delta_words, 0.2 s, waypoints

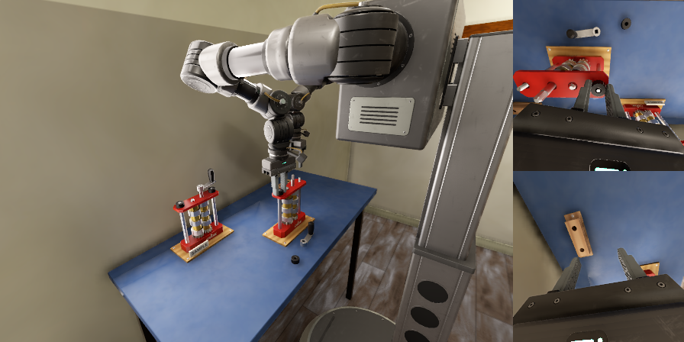R 162 392 1078, 0 100 -1, 76 0 -66, 68. L 63 362 731, 0 100 0, -80 0 -60, 26. Base. Camera 553, -2 37 93, 100 5 0

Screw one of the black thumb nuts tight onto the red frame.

R right 0 L left 1 near 1 cw 1 open 17 B500500500
